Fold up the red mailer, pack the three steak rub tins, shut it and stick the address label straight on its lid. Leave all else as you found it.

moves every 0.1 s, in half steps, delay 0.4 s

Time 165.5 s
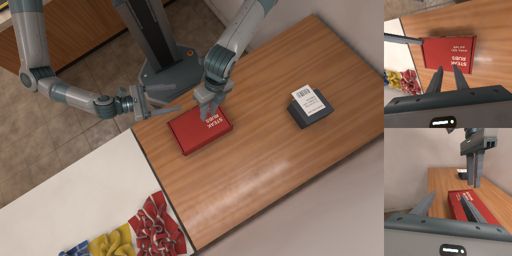C572 R455688336588539526524510403083e318661355 L484691317478594472576534556032e538620411

R525500456516520545500 L592516543472468513500
R522502457515522544500 L592516543472468513500
R518502458512524545500 L592514545472466513500e525528616
R515502458510526544500 L592514543470466512500e518528612
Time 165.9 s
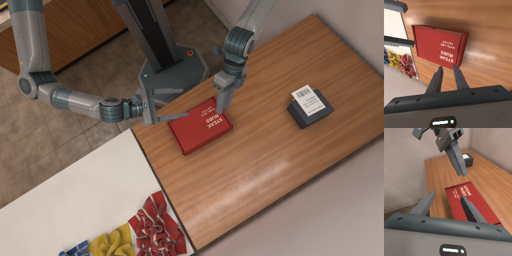C572 R461688329577557529515527405083e330652342 L499694323479586454562549562032e550625431

R511500459506528543500 L591512545470468512500
R509500458507530541500 L591514545470468512500
R505498461505532540500 L591512545472468513500
R503496460504532539500 L591514545472466513500
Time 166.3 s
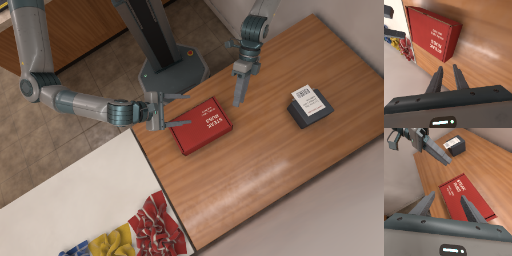C572 R466689322564572526496537407083e343643335 L514697330483576437546563563032e556631451

R500496462502534538500 L594512544472466513500
R499492464500534538500 L593514546470466512500
R498492466498536537500 L595512547470466512500
R496488467499538535500 L594512549471466511500
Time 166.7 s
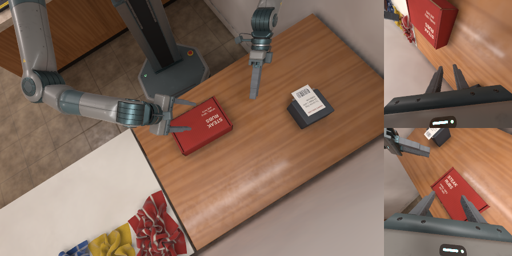C572 R468689315549585521472538412083e354635330 L529699337490563423529576559032e558636469

R495488469497538534500 L594512549471466511500
R491484472495538533500 L596514549471466511500
R490482473494540532500 L596514549470466512500
R490480475492540532500 L595516547473466511500
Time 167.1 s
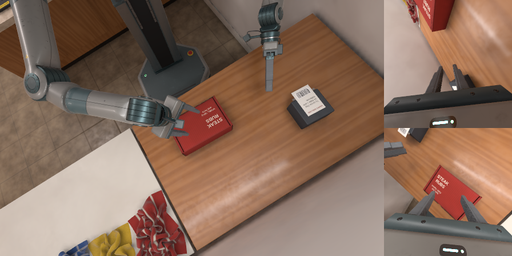C572 R468688309533593514448530420083e365628328 L545702344501550413512586549032e553645484

R490478475490540531500 L587526527475470510500
R489476477491538529500 L571534504481476507500
R492482485494528522500 L544528492489484506500
L520514490495492502500
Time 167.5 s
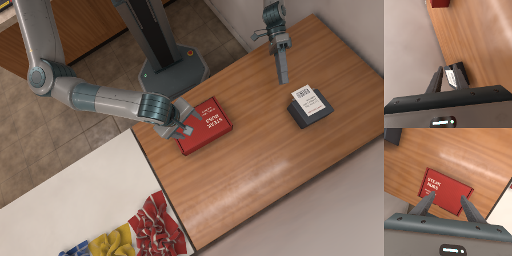C572 R467686304517598507428517433083e375621328 L561704352515536408498593536032e543658496

hold
hold
hold
hold
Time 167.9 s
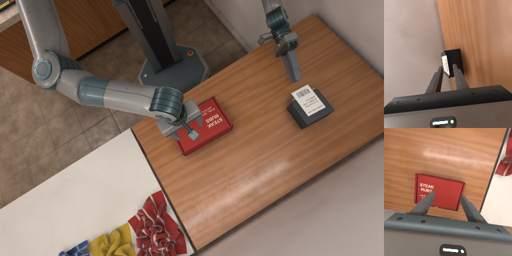C572 R466683300501600501413502450083e385615329 L574709355526526407489596524032e532669496

hold
hold
R496500500 L496496498
hold
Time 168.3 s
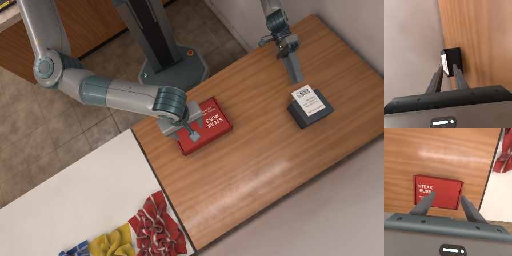C572 R466683300499600500412500452083e386615329 L574709354527526407488597523032e531670495

L496496498
R496498500
hold
hold
L504498478500498500500
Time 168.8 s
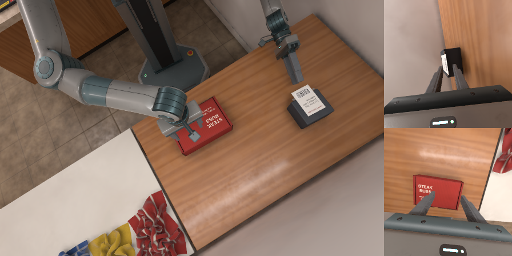C572 R466683300499600500412500452083e386615329 L574709354527526407488597523032e531671495

L510500454
L514502438
L515502441
L509500462
L504498482
hold
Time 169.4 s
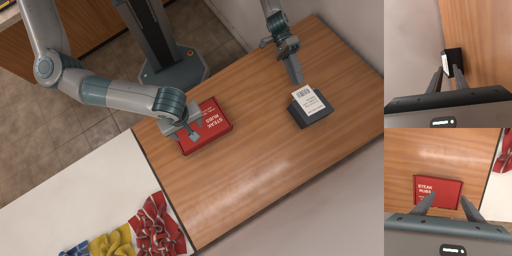C572 R466683300499600500412500452083e386615329 L575710351528526407488597523032e531671492

hold
hold
hold
hold
